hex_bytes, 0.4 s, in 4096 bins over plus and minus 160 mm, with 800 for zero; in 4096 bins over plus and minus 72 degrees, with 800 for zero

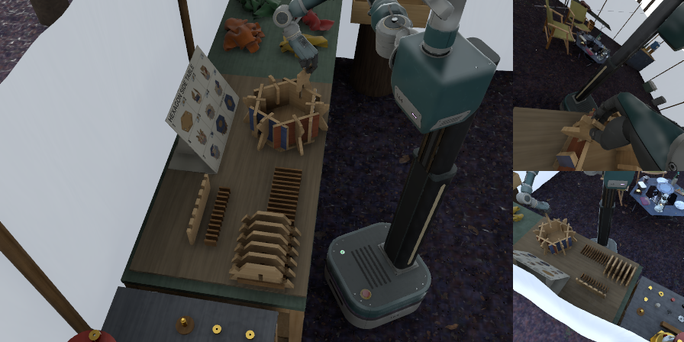R 151 1172 1446, 0 100 -2, 77 -1 -63, 7, tips 16 36 124, 24 58 125, 7 57 125, -10 43 55, -22 42 51. Base. Camera 2191, -3 78 63, 100 4 0

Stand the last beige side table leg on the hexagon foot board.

804801886800800800FFF800800800800800800800800800800800800800800800800800800
